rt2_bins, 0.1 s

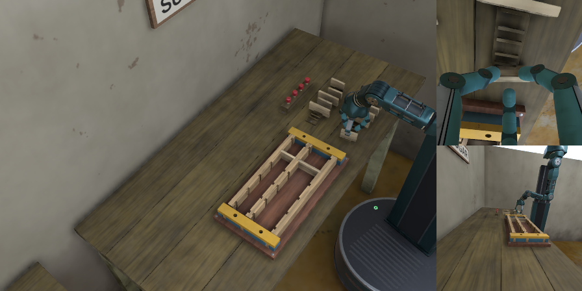R 146 -298 60, 0 0 -100, 10 99 0, 29, tips 0 -23 152, 20 11 152, -20 11 152. Base. Camera 1109 301 1260, -34 -55 -77, -80 60 -7

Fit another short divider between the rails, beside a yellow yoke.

0 128 128 125 128 128 128 204 128 128 128 128 128 128 128 128 128 128 128 128
